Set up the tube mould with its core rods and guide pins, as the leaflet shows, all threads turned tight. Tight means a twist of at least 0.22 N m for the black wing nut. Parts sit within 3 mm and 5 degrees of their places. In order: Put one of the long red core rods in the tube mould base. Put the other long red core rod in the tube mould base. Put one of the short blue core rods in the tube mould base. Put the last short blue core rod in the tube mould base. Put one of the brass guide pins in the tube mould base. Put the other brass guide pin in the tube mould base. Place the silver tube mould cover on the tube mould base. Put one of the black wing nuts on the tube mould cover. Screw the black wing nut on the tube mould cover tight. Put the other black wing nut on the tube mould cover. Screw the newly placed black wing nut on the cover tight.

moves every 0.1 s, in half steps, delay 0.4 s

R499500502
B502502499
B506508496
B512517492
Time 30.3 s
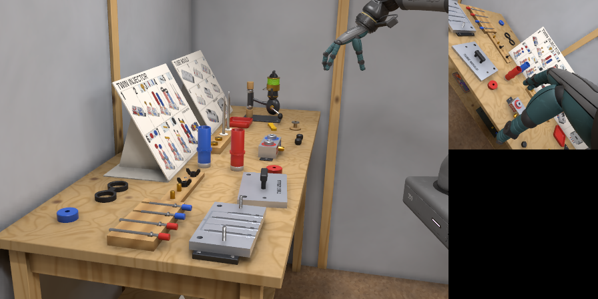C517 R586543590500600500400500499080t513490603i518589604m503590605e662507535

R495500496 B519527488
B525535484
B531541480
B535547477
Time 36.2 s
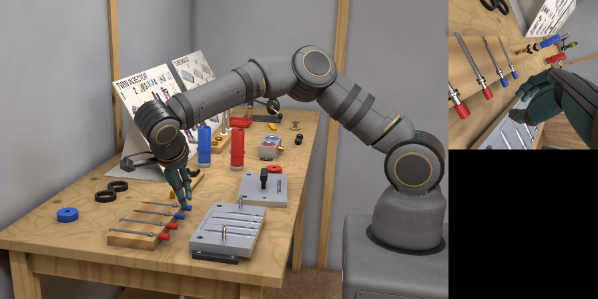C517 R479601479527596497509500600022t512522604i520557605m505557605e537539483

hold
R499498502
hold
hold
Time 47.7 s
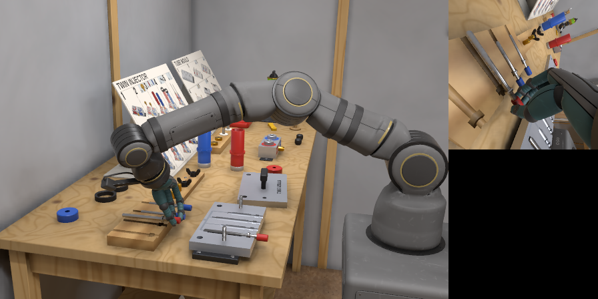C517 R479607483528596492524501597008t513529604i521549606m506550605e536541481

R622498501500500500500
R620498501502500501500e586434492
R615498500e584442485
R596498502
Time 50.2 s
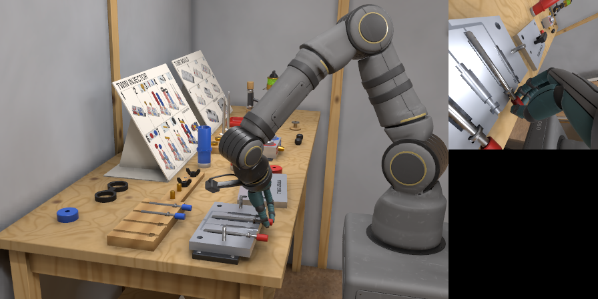C517 R525610483527596493523500597008t513529604i520549606m505550605e565514483

Rt500504499i499498499m500498499
Rt500499500i500501500m500501500
Rt500499500m500502500
Rt500498500i500502500m500502500
Rt500498500i500502500m500502500
Rt500495500i500507500m500505500
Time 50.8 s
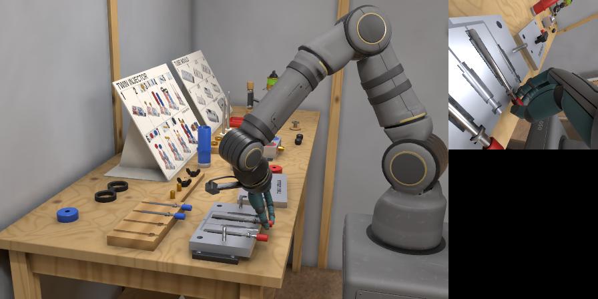C517 R525610483526596493523500597009t513528604i520550606m505550605e564514483

Rt500496500i500505500
Rm500503500
hold
R499496502
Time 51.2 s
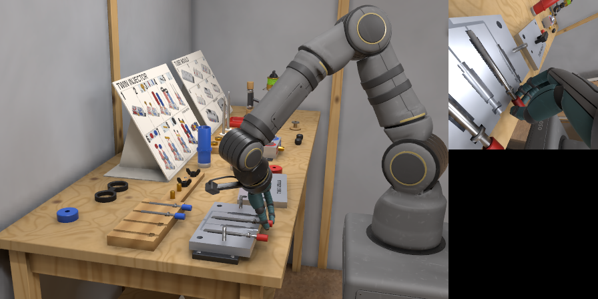C517 R525610483526596493523500597014t513526604i520553606m505553605e564514483

R492480504m501500500
R479466507
R446464516
R416474525
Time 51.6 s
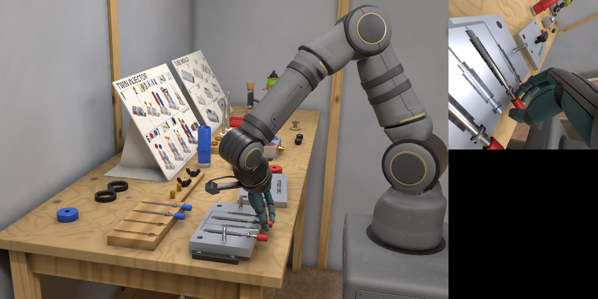C517 R525610483526596493523500597022t513523604i520557606m505557605e564514483

R391488531500502497500e430550533
R384496533e421562532
R381500533e420570523
R383500534e423572510
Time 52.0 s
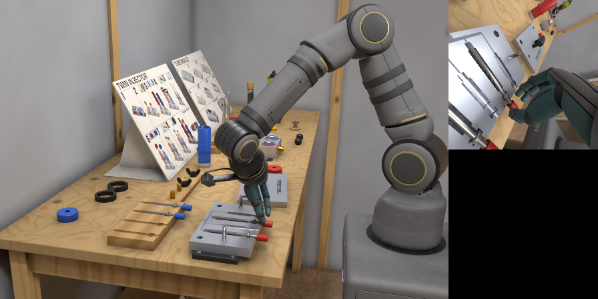C517 R519605484526596493523501597022t513522604i520557606m506557605e562515484

R384502533500500500500e424578498
R391506531e429582489
R412512524e440576485
R438518517
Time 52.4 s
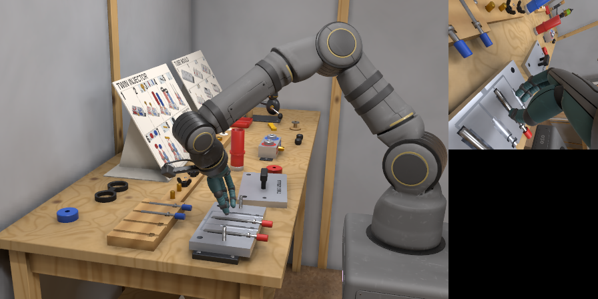C517 R499604490528596493524500597022t513522604i520557606m506557605e548527488

R467514509
hold
R496500502
hold
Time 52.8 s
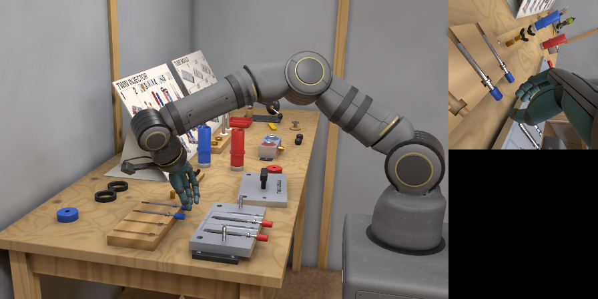C517 R481605495529595492525500597022t513522604i520557606m506557605e538540487

hold
R500512503
R500524503500500497500
R500532503
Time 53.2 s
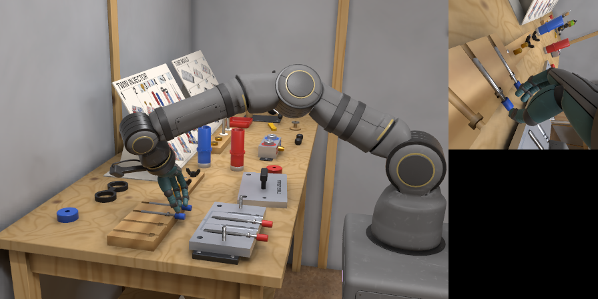C517 R478607496528596493524500597022t513522604i520557606m506557605e536542486

R500528500
R500516500
hold
Ri500499499
hold
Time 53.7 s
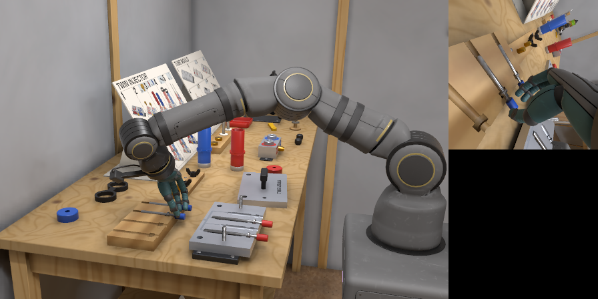C517 R478611496529595493524500597022t513522604i520557606m506557605e535545486

hold
R502500501t500502500i500498500m500497500
Rt500504500i500496500m500495500
hold
R500500500t500504500i500496500m500495500
Rt500503500i500496500m500495500
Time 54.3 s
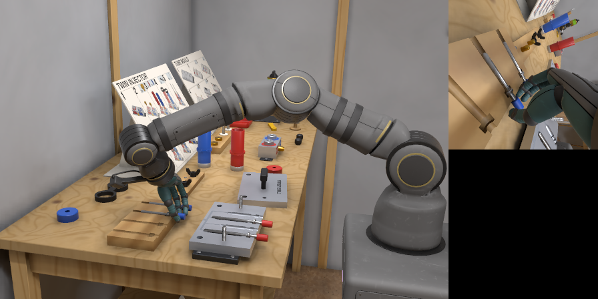C517 R478612496529595493524500597021t513523604i520556605m506556605e535545486

Rt500503500i500496500m500495500
Rt500499500i500496500m499500500
hold
Rt500507498i500498499m499496498
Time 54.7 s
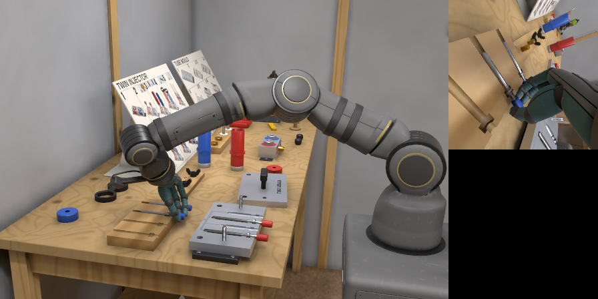C517 R478612496529595493524500597012t513526604i520552605m506551606e535545486

Rt501514496i499496498m500493497
hold
R499494502t501511497
R502486501
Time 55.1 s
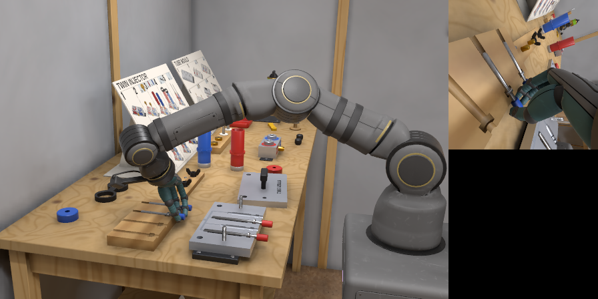C517 R478612496529595493524500597011t513526604i520549605m505550605e535545486

R511474496
R527466488500500503500
R556466475
R582474465500500503500e556422514
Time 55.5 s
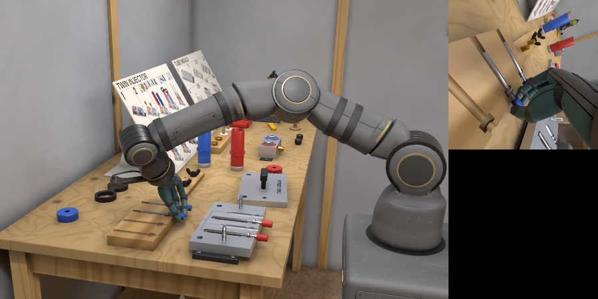C517 R478612496529595493524500597009t513527604i520549605m506549605e535545486

R602484456t501512496i499495498m499493497e564420510
R610490452500500503500t501514495i499494498m499492497e567424502
R611494451t501516495i499493498
R610496452
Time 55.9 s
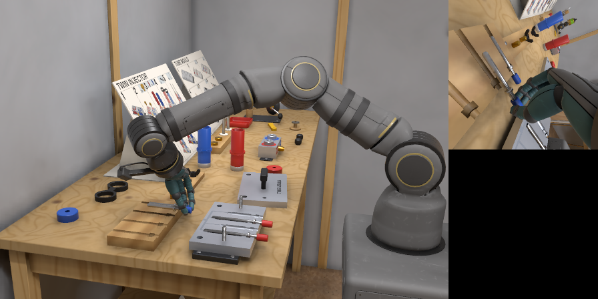C517 R486607492528596493524500597009t513527604i520550605m506549605e541535487

R607498452499500502500t501515495
R602498456m500492496
R587498462
R565500473500502500500
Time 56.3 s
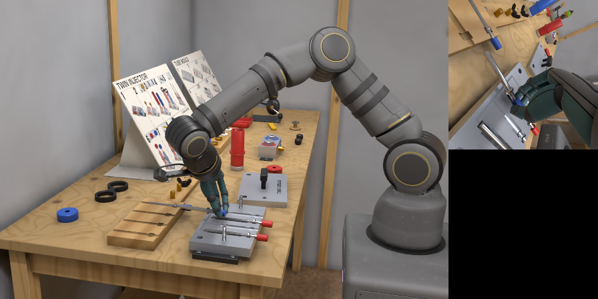C517 R505605483526596494524500597008t513528604i520550605m505549605e553522486

R537500486
R515500494
R503498500500500500500t501510496i499496498m499494497
hold
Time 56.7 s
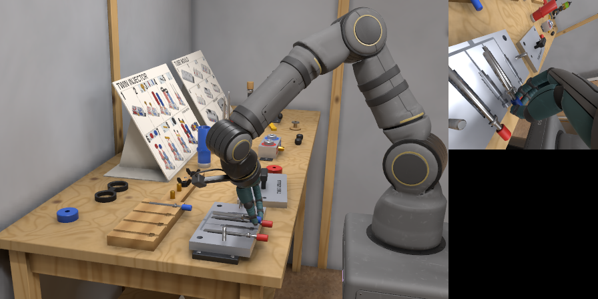C517 R521605476525597493523501597008t513528604i520549605m506549605e564514481

Rt500510497
R499502502m500495498
R497508500498498493500
R497516500497494488500e472518519
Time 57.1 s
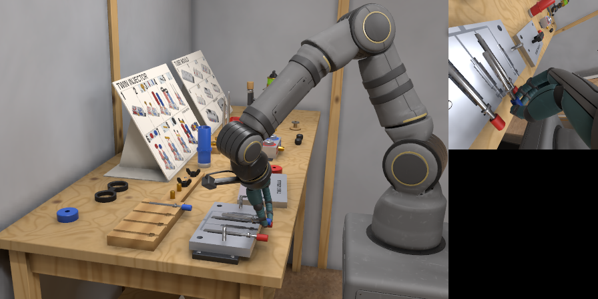C517 R523605476525597494524500597009t513527604i520550605m505549605e565513480

R497522500497494488500
R499526502
R500518500
hold
